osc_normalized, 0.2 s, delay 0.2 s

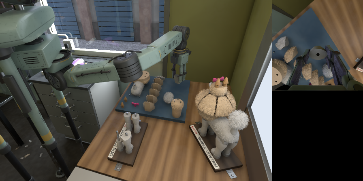R 815 79 118, 2 -1 -100, 51 -86 1, 47. Base. Camera 538 -744 631, 3 82 -57, 99 -9 -7

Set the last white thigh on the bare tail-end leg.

[-0.192, -0.209, 0.069, 0.000, -0.003, -0.143, 0.26, 0.000, 0.000, 0.000]
